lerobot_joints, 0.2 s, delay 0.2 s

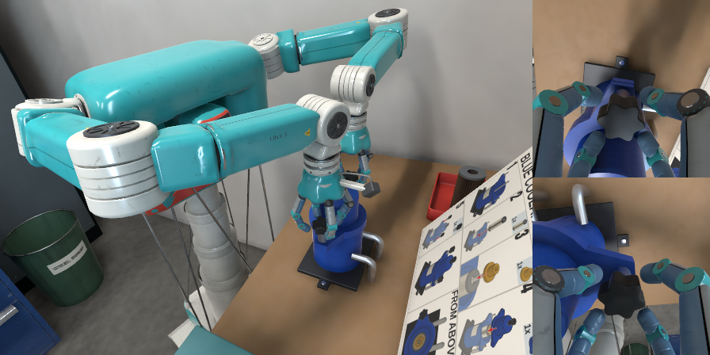R joints 96 21 -81 85 96 -83 -154, 426 21 182, -1 0 -100, -56 -83 0, 47, tips 0 -30 123, 30 0 123, 0 30 123, -30 0 123. L joints 85 60 -78 122 -87 82 152, 376 188 182, 0 0 -100, 31 95 0, 46, tips 0 30 123, 30 0 123, 0 -30 123, -30 0 123. Torso joints 426. Base. Camera 713 -342 596, -64 54 -54, 69 71 -12
{"right_j1.pos": 96.0, "right_j2.pos": 21.3, "right_j3.pos": -80.7, "right_j4.pos": 85.1, "right_j5.pos": 96.2, "right_j6.pos": -83.0, "right_j7.pos": -153.9, "right_grip.pos": 37, "right_thumb_x.pos": 0.0, "right_thumb_y.pos": -29.9, "right_thumb_z.pos": 122.8, "right_index_x.pos": 30.2, "right_index_y.pos": 0.0, "right_index_z.pos": 123.0, "right_middle_x.pos": 0.0, "right_middle_y.pos": 30.2, "right_middle_z.pos": 123.2, "right_ring_x.pos": -30.1, "right_ring_y.pos": 0.0, "right_ring_z.pos": 123.0, "left_j1.pos": 85.1, "left_j2.pos": 59.8, "left_j3.pos": -78.0, "left_j4.pos": 122.3, "left_j5.pos": -86.9, "left_j6.pos": 82.2, "left_j7.pos": 151.5, "left_grip.pos": 37, "left_thumb_x.pos": 0.0, "left_thumb_y.pos": 29.9, "left_thumb_z.pos": 123.4, "left_index_x.pos": 29.9, "left_index_y.pos": 0.0, "left_index_z.pos": 123.2, "left_middle_x.pos": 0.0, "left_middle_y.pos": -29.9, "left_middle_z.pos": 122.7, "left_ring_x.pos": -30.3, "left_ring_y.pos": 0.0, "left_ring_z.pos": 122.9, "t1.pos": 425.9, "forward.pos": 0.0, "left.pos": 0.0, "turn_left.pos": 0.0}

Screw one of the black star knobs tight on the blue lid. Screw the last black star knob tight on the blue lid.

{"right_j1.pos": 96.0, "right_j2.pos": 21.3, "right_j3.pos": -80.7, "right_j4.pos": 85.1, "right_j5.pos": 96.2, "right_j6.pos": -83.0, "right_j7.pos": -153.8, "right_grip.pos": 14, "right_thumb_x.pos": 0.0, "right_thumb_y.pos": -19.0, "right_thumb_z.pos": 120.1, "right_index_x.pos": 14.9, "right_index_y.pos": 0.0, "right_index_z.pos": 118.6, "right_middle_x.pos": 0.0, "right_middle_y.pos": 14.9, "right_middle_z.pos": 118.6, "right_ring_x.pos": -14.5, "right_ring_y.pos": 0.0, "right_ring_z.pos": 118.6, "left_j1.pos": 85.1, "left_j2.pos": 59.8, "left_j3.pos": -78.0, "left_j4.pos": 122.3, "left_j5.pos": -86.9, "left_j6.pos": 82.2, "left_j7.pos": 151.4, "left_grip.pos": 17, "left_thumb_x.pos": 0.0, "left_thumb_y.pos": 22.2, "left_thumb_z.pos": 122.6, "left_index_x.pos": 20.5, "left_index_y.pos": 0.0, "left_index_z.pos": 123.1, "left_middle_x.pos": 0.0, "left_middle_y.pos": -22.9, "left_middle_z.pos": 122.9, "left_ring_x.pos": -21.7, "left_ring_y.pos": 0.0, "left_ring_z.pos": 123.1, "t1.pos": 425.9, "forward.pos": 0.0, "left.pos": 0.0, "turn_left.pos": 0.0}
